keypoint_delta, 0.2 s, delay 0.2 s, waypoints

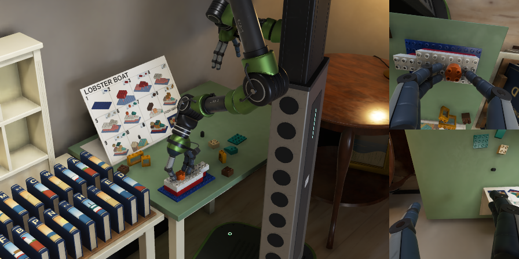R 138 971 2169, 0 100 0, -64 0 -77, 126, tips 0 -75 145, 12 74 147, -12 74 147. L -42 1157 1646, 4 100 2, -67 4 -74, 42, tips 0 30 146, 12 -29 147, -12 -29 147. Base. Camera 1967, 0 51 86, 100 -1 0

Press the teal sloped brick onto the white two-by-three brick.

R499534455482501478518500522t500519500i500482500m500481500 L492460497495499492494501505t500500500i500499500m500500500 B500500500
